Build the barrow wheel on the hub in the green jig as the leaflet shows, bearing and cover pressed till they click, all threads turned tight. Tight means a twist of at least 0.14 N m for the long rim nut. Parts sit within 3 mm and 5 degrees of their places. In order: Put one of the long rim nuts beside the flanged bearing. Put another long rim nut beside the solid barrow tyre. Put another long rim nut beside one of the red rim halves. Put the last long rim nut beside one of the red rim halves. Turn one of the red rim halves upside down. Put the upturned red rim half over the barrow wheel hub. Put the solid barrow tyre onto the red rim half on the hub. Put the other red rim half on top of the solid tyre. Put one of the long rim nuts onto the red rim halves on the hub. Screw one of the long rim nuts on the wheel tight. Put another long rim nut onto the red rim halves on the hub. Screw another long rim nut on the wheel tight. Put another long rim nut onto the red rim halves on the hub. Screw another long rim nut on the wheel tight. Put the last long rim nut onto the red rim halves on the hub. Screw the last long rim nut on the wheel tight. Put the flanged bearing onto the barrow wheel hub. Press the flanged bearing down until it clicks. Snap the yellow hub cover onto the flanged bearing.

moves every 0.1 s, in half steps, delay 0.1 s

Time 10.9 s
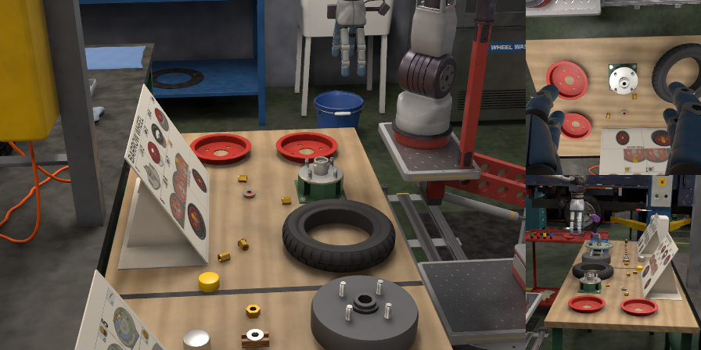C527 R546634653500600500506500400126t518426647i518574647m482574647r482426647e610559721

hold
R500504500
R498516499e497516501
R498532499e494532504
R497546501e491542505
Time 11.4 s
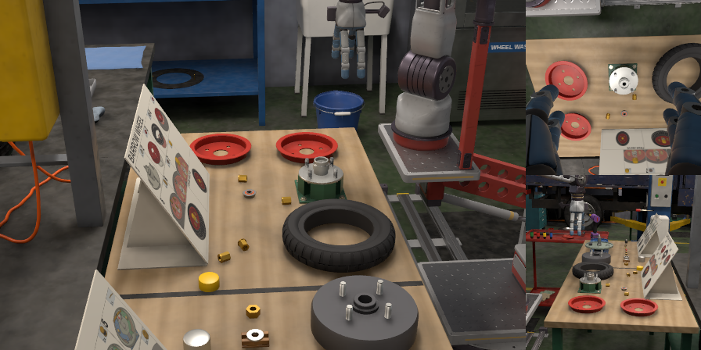C527 R545636653500600500506500400126t518426647i518574647m482574647r482426647e610560721

R500552500e493542506
R498548499e494542504
R500540500e496542505
R502542501e496542505
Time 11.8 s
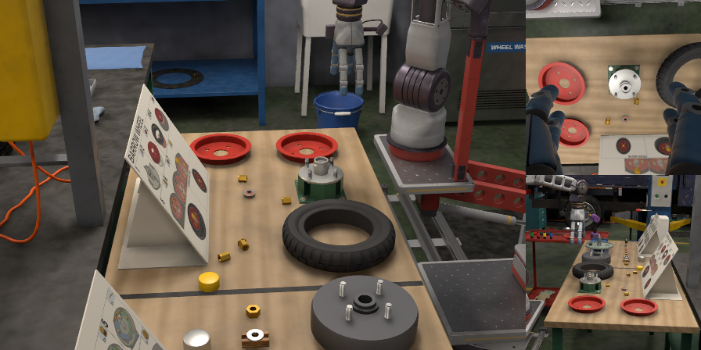C527 R545645653500600500506500400126t518426647i518574647m482574647r482426647e608569722

R502542501e496542505
R500540500e496542505
R500540500e496542505
R502542501e497542503
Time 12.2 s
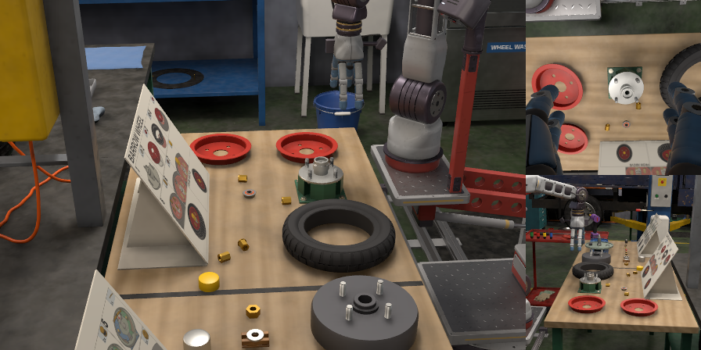C527 R545655653500600500506500400126t518426647i518574647m482574647r482426647e607578723

R502536501e498542504
R500522500e498536504
R501508498
hold
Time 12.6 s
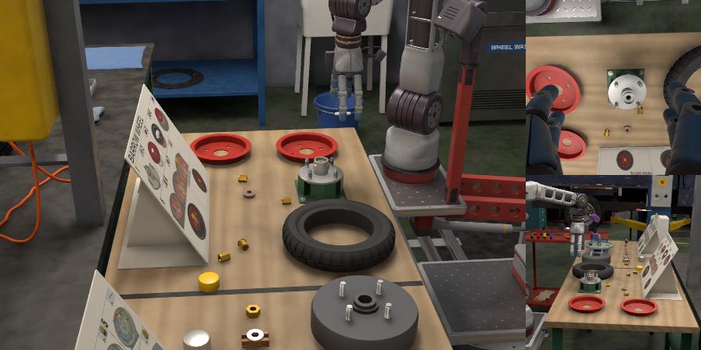C527 R545661653500600500506500400126t518426647i518574647m482574647r482426647e607587724

hold
hold
hold
B500503500
B500513500
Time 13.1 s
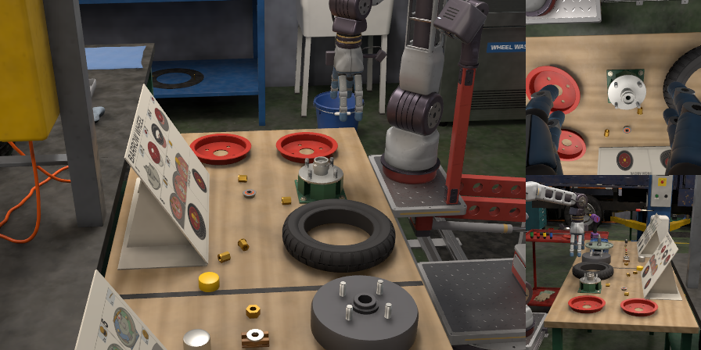C527 R546661652500600500506500400126t518426647i518574647m482574647r482426647e607587724

B500529500
B500544501
B500552501
B500552501
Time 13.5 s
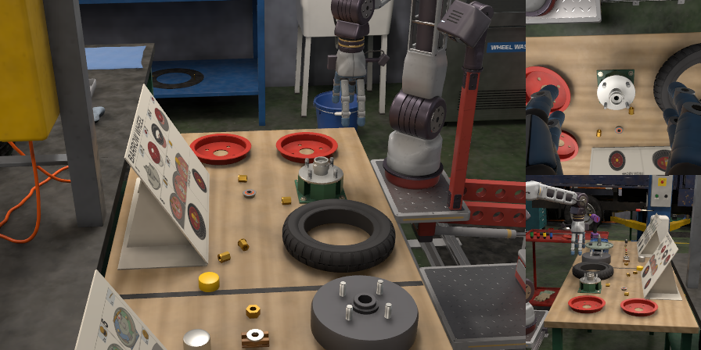C527 R546661642500600500506500400126t518426647i518574647m482574647r482426647e607587714

B500545500
B500531500
B500514500
hold
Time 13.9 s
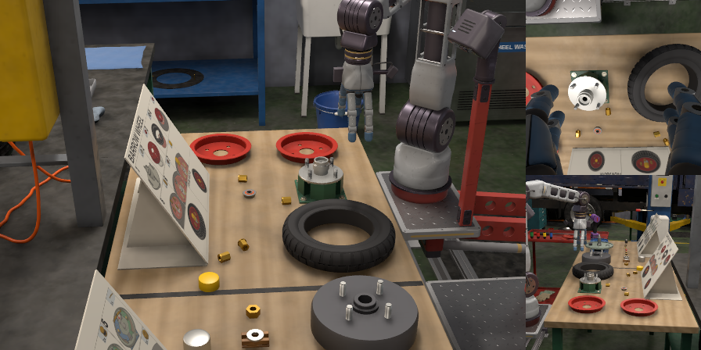C527 R548662622500600500506500400126t518426647i518574647m482574647r482426647e609587694

hold
hold
hold
hold
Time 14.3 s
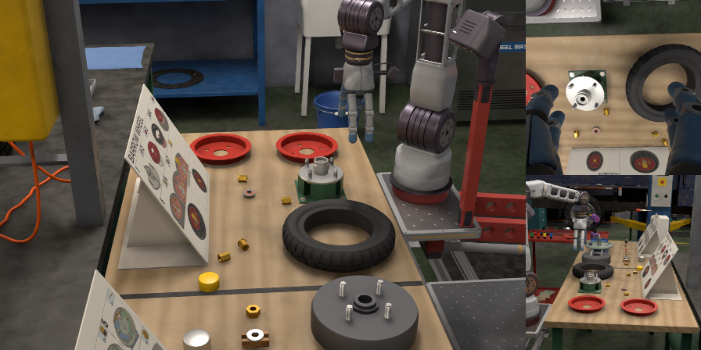C527 R548661622500600500506500400126t518426647i518574647m482574647r482426647e609587694

R475508513500502500500t500501500i500499500m500499500r500501500
R449518528500504500500t500505500i500495500m500495500r500505500
R424528541500506500500t500508500i500492500m500492500r500508500
R410530548500508500500t500510500i500490500m500490500r500510500
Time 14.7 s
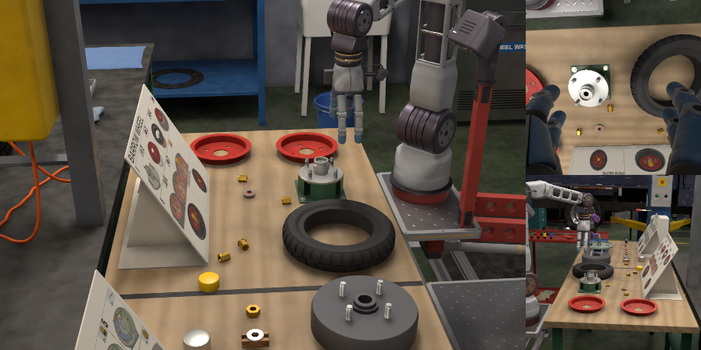C527 R543663625500600500505500400126t518428647i518572647m482572647r482428647e608587693

R399534553500508500500t500510500i500490500m500490500r500510500
R397534554501508503500t500508500i500489500m500489500r500511500
R396536555501508503500t500506500i500489500m500489500r500511500
R396536555501508503500t500505500i500489500m500489500r500511500
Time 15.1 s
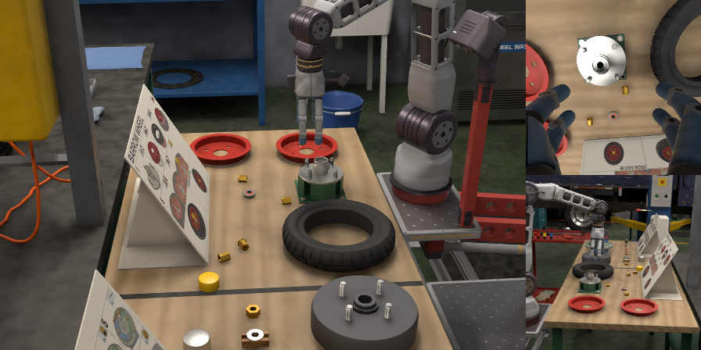C527 R520671637501600500498500400100t518441647i518558647m482558647r482442647e600587687

R393536556502508501500t500506500i500489500m500489500r500511500
R396534555501508503500t500507500i500489500m500489500r500511500
R404532550501508503500t500508500i500489500m500489500r500511500
R416528544501508503500t500508500i500489500m500489500r500511500
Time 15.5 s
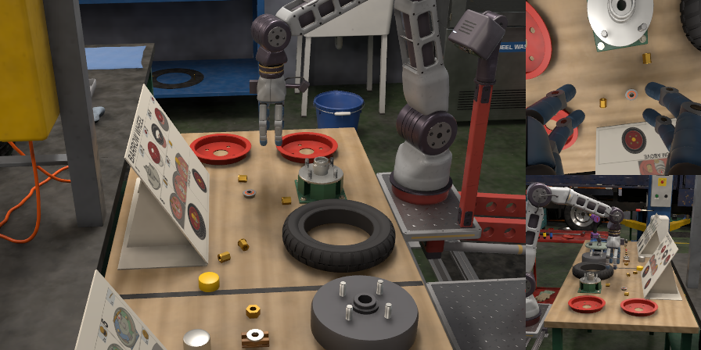C527 R498679649501600500492500400080t518449647i518545647m482545647r482455647e585590682

R433524534t500508500i500489500m500489500r500511500
R455516524500502500500t500509500i500488500m500488500r500512500
R476508511500502500500t500509500i500488500m500488500r500512500
Rt500509500i500494500m500494500r500506500
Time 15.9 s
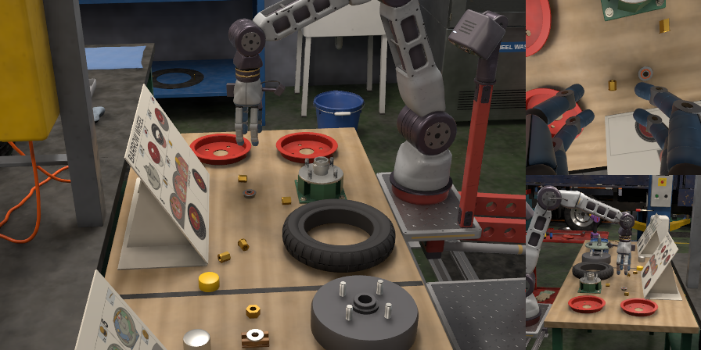C527 R485683656501600500489500401057t518459647i518532647m482532647r482468647e573593681

Rt500510500i500495500m500495500r500505500
Rt500511500
Rt500504499i500492498m500492498r500508498
R500504500t500501500i500498500m500498500r500502500
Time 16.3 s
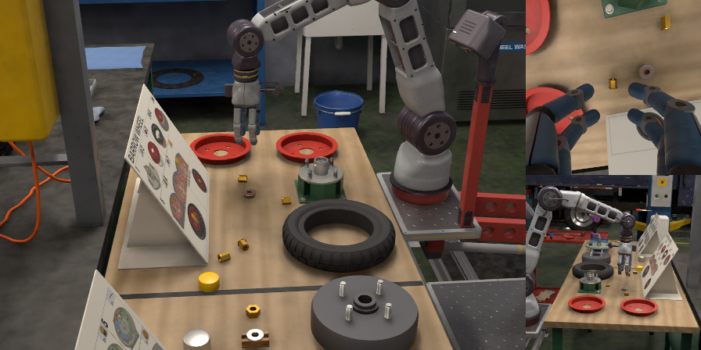C527 R485683656500600500489500401038t518471647i518525647m482525647r482475647e572593681

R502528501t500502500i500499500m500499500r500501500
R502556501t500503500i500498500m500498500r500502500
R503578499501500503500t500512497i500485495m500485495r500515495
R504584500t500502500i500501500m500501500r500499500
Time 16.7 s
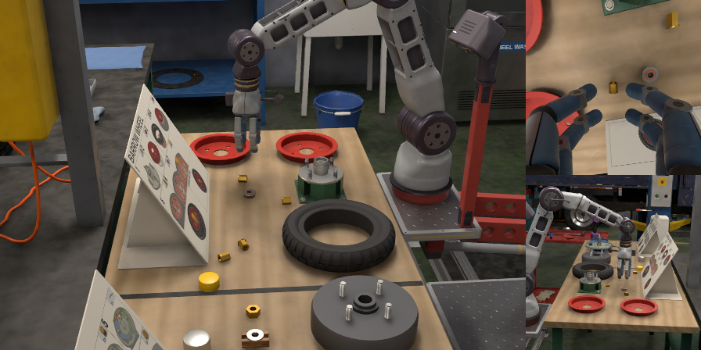C527 R485691656500600500489500401032t518474647i518522646m482522646r482478646e571594681

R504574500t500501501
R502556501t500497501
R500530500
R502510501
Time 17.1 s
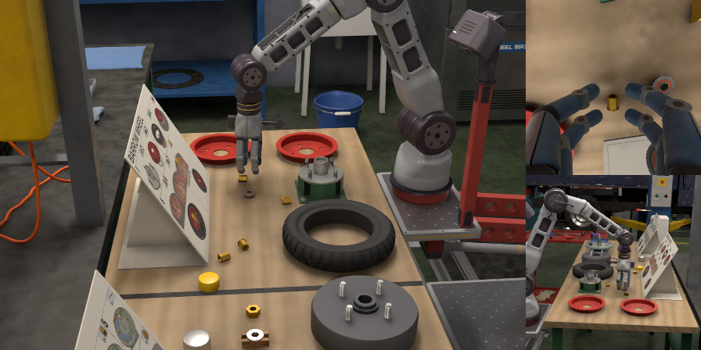C527 R486704656499600500489500401030t518476647i518522646m482522646r482478646e566596679

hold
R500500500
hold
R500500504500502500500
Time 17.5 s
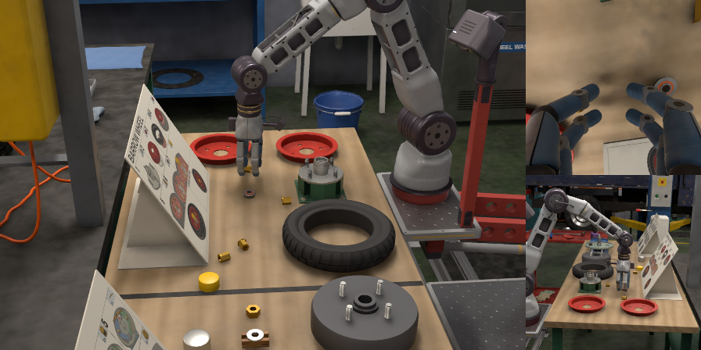C527 R486706656499600500489500401031t518476646i518523647m482523647r482477647e566596679

R504500526500510500500
R507500544499518497500
R507500534499516497500
R503502512
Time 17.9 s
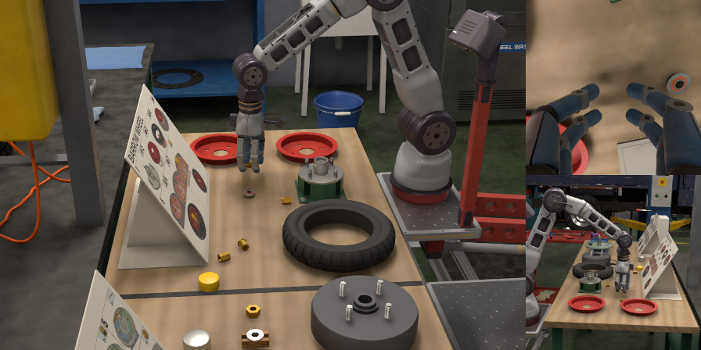C527 R487706662500600500480500402031t518476646i518523647m482523647r482477647e567595681

hold
hold
hold
R504486532500504500500
R506478561500508500500
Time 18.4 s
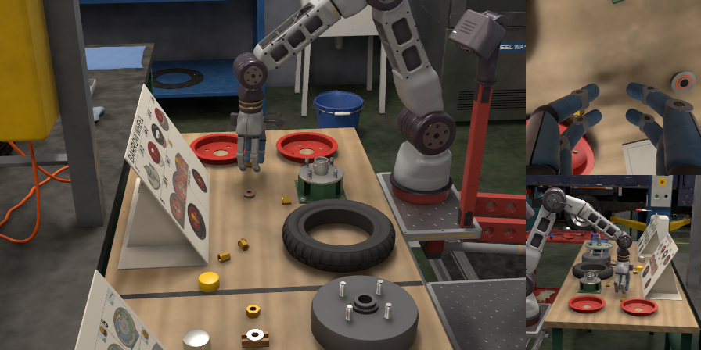C527 R487706663500600500479500402031t518476646i518523647m482523647r482477647e567595682

R508494569501510503500
R507520555502508501500
R506518533
hold
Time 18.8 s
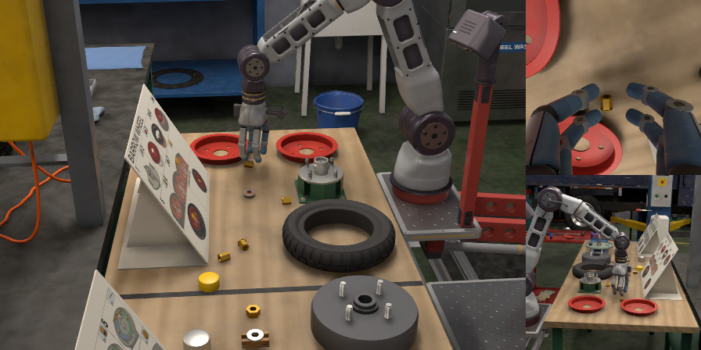C527 R489705675500600500473500404031t518476646i518523647m482523647r482477647e570594686

hold
hold
R503516499
R504532500
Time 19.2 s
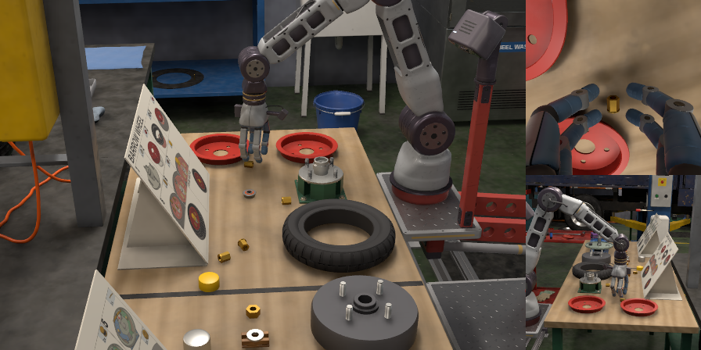C527 R489706677500600500472500404031t518476646i518523647m482523647r482477647e570594686

R504538500
R502532501
R500520500
hold
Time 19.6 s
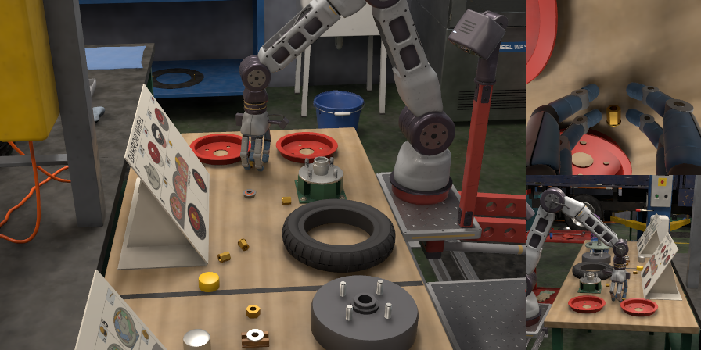C527 R490713677500600500472500404031t518476646i518523647m482523647r482477647e567595686

Rt500501500i500499500m500499500r500502500
Rt500504500i500496500m500495500r500505500
hold
Rt500504500i500496500r500505500
Rt500504500i500496500m500495500r500505500
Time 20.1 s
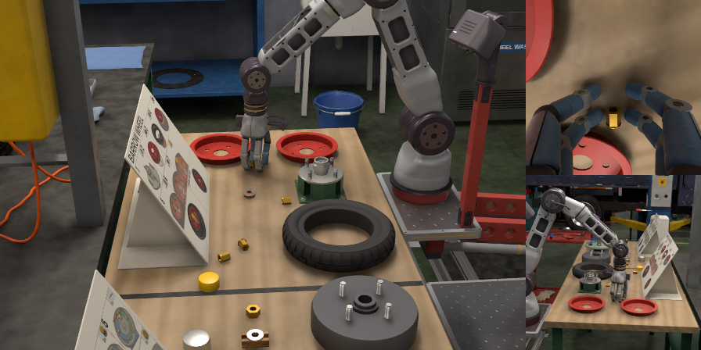C527 R490713677500600500472500404028t518478646i518522646m482521646r482478647e566595686

Rt500504500i500496500m500495500r500505500
Rt500504500i500496500r500505500
Rt500504500i500496500m500495500r500505500
Rt500504500i500496500m500501500r500500499
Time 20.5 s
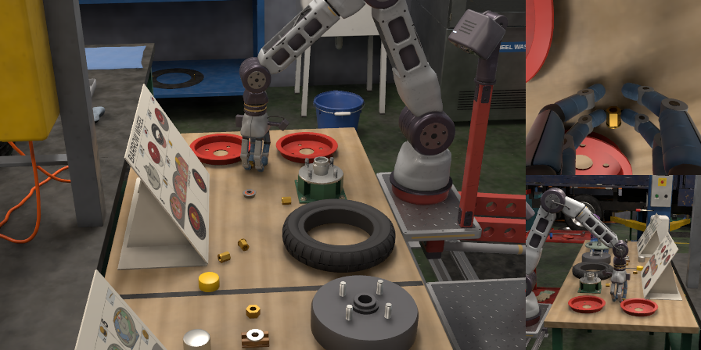C527 R490713677500600500472500404017t518484646i518517646m482517647r482483647e566595686

Rt500504501i500496501m500501500r500500499
Rt500504500i500496500
Rt500505500i500495500
Rt500506500i500495500m500499500r500499501
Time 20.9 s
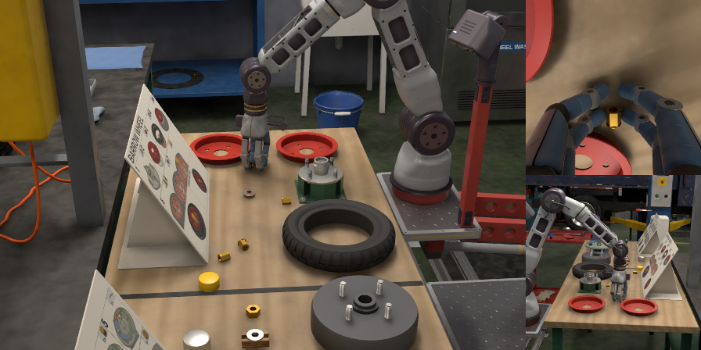C527 R490713677500600500472500404010t518488647i518514647m482517647r482483646e566595686

Ri500495500r500499500
Rt500504500i500495500
Ri500495500
Rt500503499i500497499m500496499r500504499
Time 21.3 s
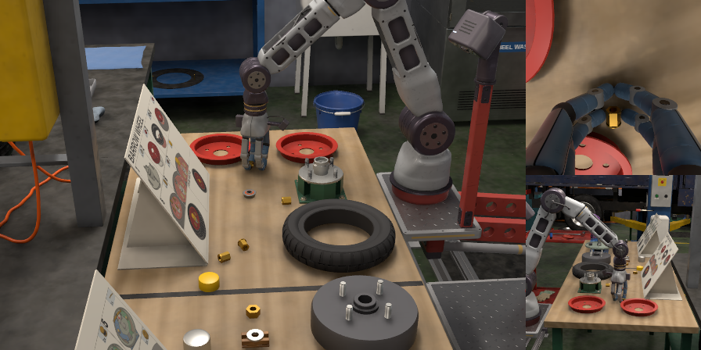C527 R490713677500600500472500404000t518494647i518509647m482517647r482482646e566595686

Rt500505498i500493497m500492498r500508498
hold
Rt500505498m500493498
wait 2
R500490500
R500476500
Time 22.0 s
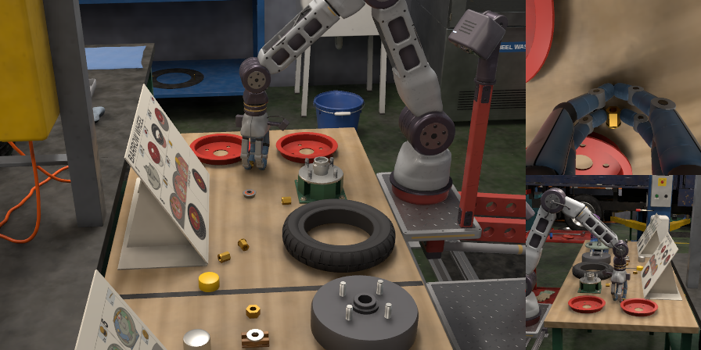C527 R490713677500600500473500404000t518495647i518507647m482515647r482484646e566595686

R500466500
R499466497497502501500
R501470483487510499500
R500474465477522497500
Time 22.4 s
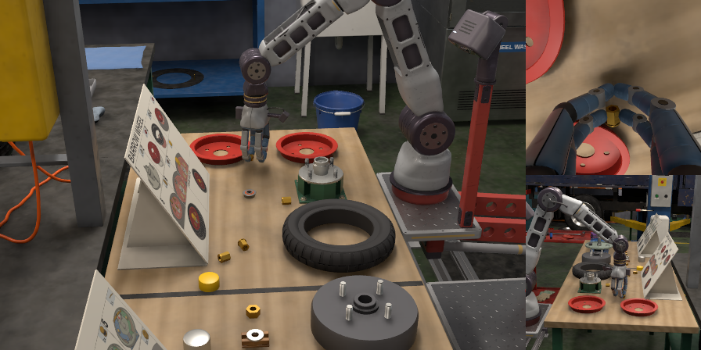C527 R490707677500600500472500404000t518495647i518507647m482514646r482484646e570594686

R498482445466534492500
R495490430457542488500
R496498424451546483500t500503499i500495498m500496499r500504499
R496500422450546481500
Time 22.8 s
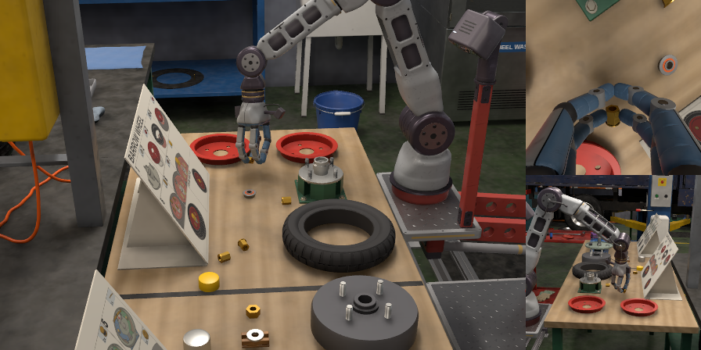C527 R489703663502596473447478418000t518495647i518507647m482514646r482484646e569594687

R495502420449544476500t500503498m500496498
R495500420449542472500i500496498m500496498
R494502421451540468500t500503498
R497500420450538464500
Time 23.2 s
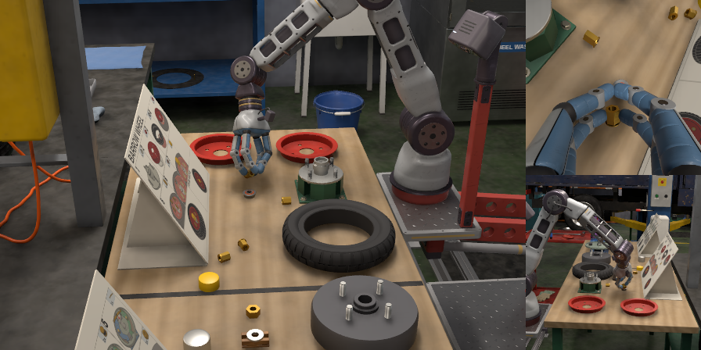C527 R488703645504580440420467450000t518495646i518507646m482514646r482484646e563596688

R497502420451534462500
R497504420452530460500
R496504422453526458500
R496504429456522460500
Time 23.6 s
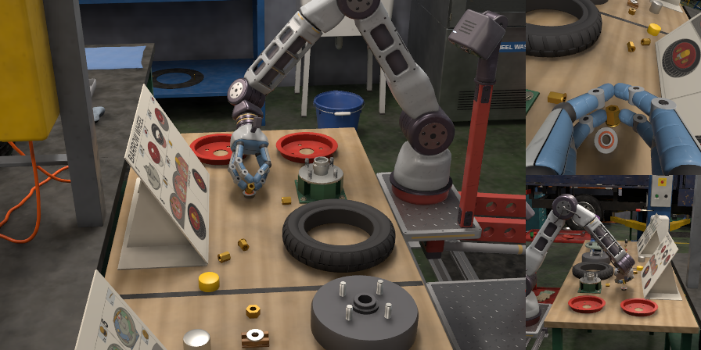C527 R487702627506553416404480481000t518495646i518508646m482514646r482484646e553602686

R498508445466516468500t500502499
R499514462477510477500
R500520480486504487500i500497499
R501524492
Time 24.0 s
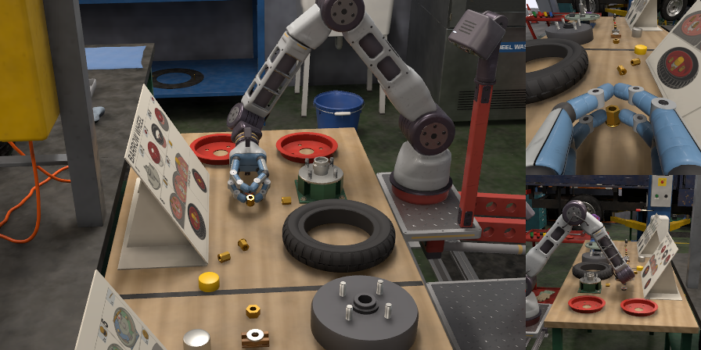C527 R487704617506533406400498493000t518495646i518507646m482514646r482484646e543608683

R501526498499500497500
R500526500
R500518500i500497498
hold
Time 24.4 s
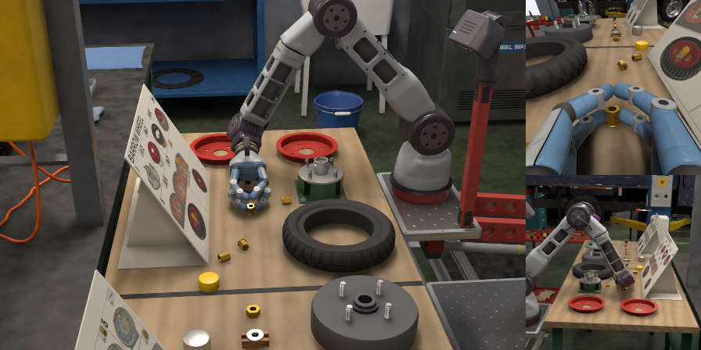C527 R487709616506531405400500493000t518495646i518508646m482514646r482484646e538612682

hold
hold
hold
hold
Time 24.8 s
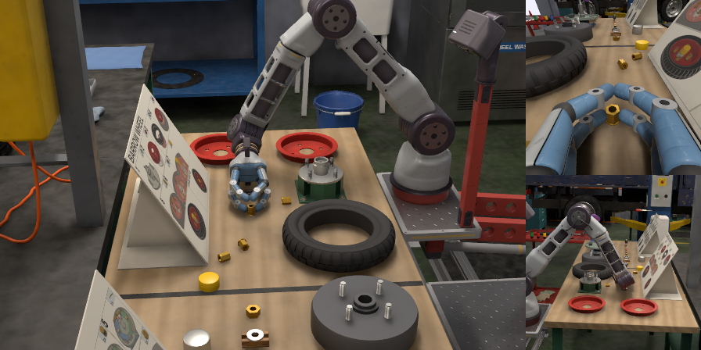C527 R487709616506531405400500493000t518495646i518508646m482514646r482484646e538612682

Rt500497499i500501499m500499499r500502499
Rt500488500i500510501m500505500r500497500
Rt500483500i500515501m500508500r500494500
Rt500485501m500508501r500493500
Rm500505501
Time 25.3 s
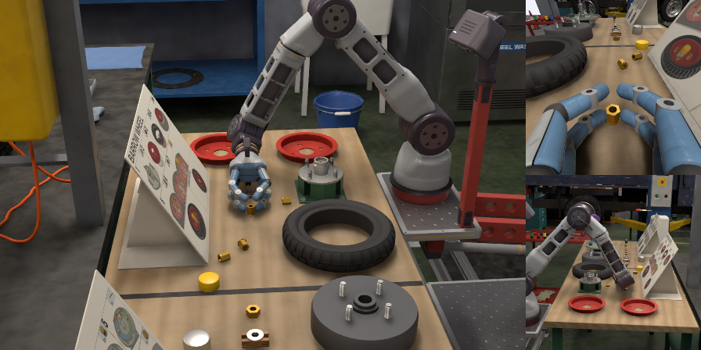C527 R487709616506531405400500493008t518488646i518512646m482516646r482483646e538612682

Rt500498500r500498500
Ri500501500
hold
hold
R498474504502500501500
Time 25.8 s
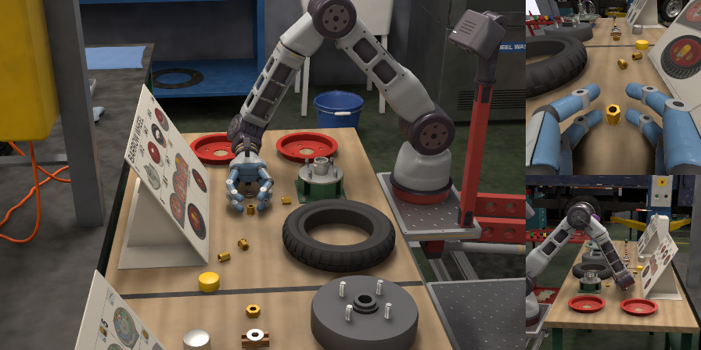C527 R487709616506531405400500493030t518477646i518523647m482522647r482477646e538612682

R498450504507500503500t500499500i500501500m500501500r500499500
R499444482522496509500
R501456452539494515500
R500466428552490520500
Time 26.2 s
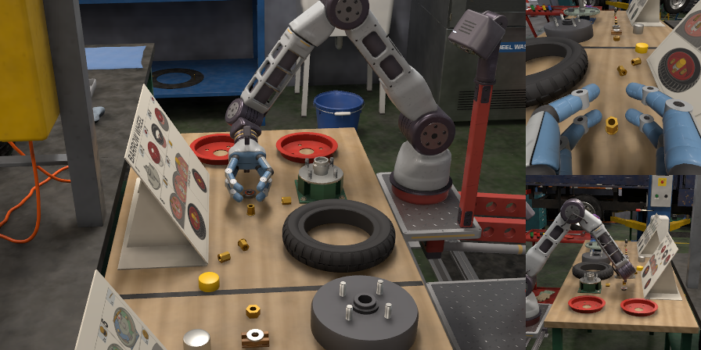C527 R486701614506542410400496491031t518477646i518523647m482523647r482477646e545607682

R499478417559488521500
R497488410561486520500
R499492406563486520500
R498500408564484519500
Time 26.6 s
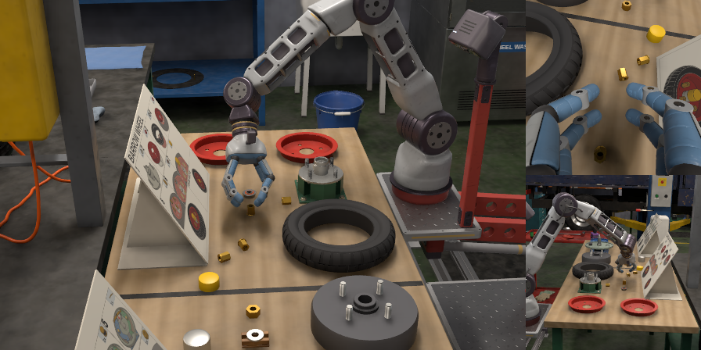C527 R486697597505577436403489478031t518476646i518524647m482523647r482477646e557601671

R497506410563482516500
R496518418562482513500
R497528427558482512500
R498534445549484508500
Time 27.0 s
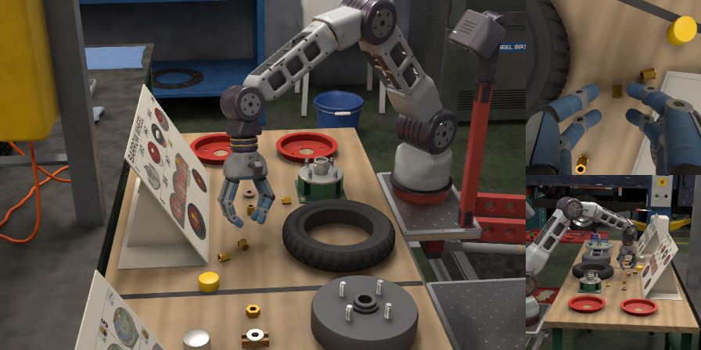C527 R486700579502597477408492461031t518476646i518524647m482523647r482477646e556608653

R499534461539488506500
R500522480523494503500
hold
hold
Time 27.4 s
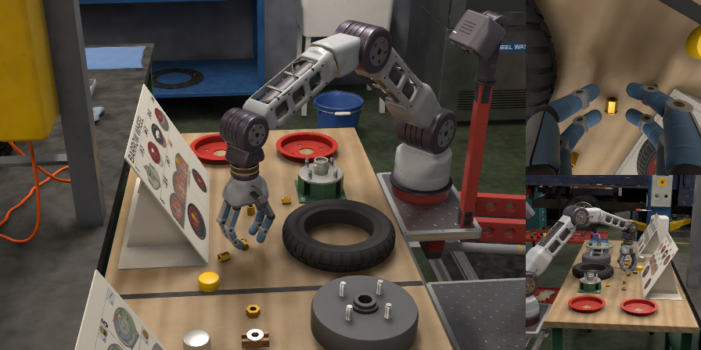C527 R485706573500600500412500453031t518476646i518524647m482523647r482477646e552620637

R500500500
R500502500
R502518501498498499500
R506532501498496499500
R504538500
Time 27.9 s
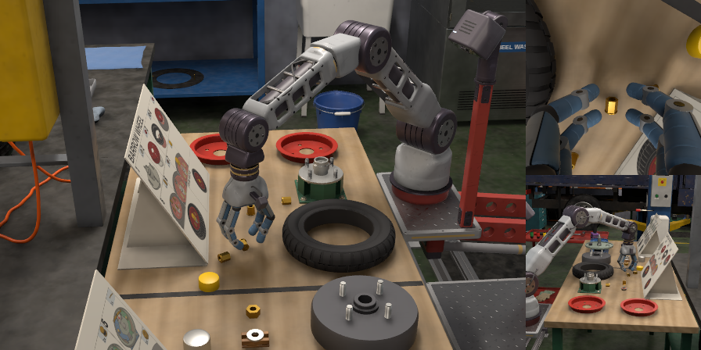C527 R485707573500600499412500453031t518476646i518524647m482523647r482477646e551620637

R502534501
R500522500
R500506500
hold
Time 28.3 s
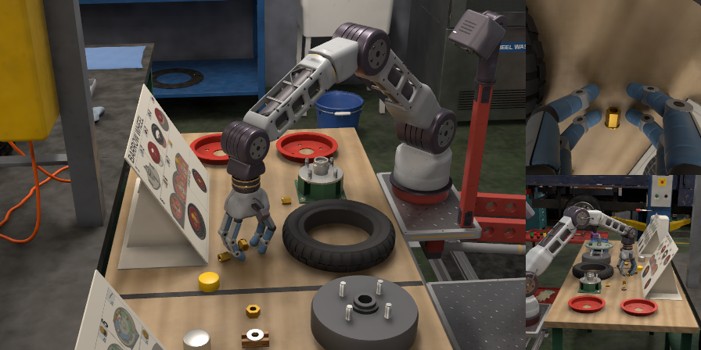C527 R486713573500600499413499452031t518476646i518524647m482523647r482477646e551621636

Rt500501500i500498500m500498500r500501500
Rt500504500i500495500m500495500r500504500
hold
Rt500504500i500495500m500495500
R500504500501500498500t500504500i500495500m500495500r500504500
Rt500504500i500495500m500495500r500504500
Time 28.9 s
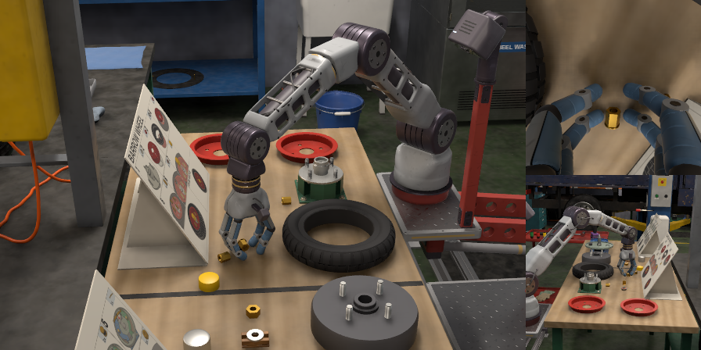C527 R486713573500600499413499451023t518480646i518519647m482520647r482480646e551621636

Rt500504500i500495500m500495500
Rt500504500i500495500m500495500r500504500
Rt500504500i500495500m500499500r500499500
Rt500504500i500495500m500500499r500499500
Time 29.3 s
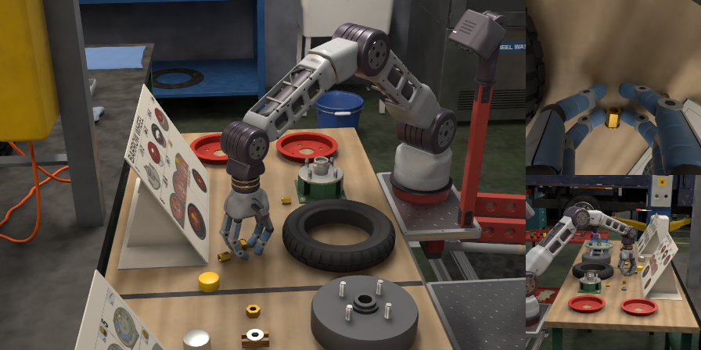C527 R486713573500600499413500451014t518485646i518514647m482517647r482482646e550622636

R502504501t500504500i500495500m500500499
Rt500504500i500495500m500500501
Rt500504500i500495500m500501500
Rt500504500i500495500
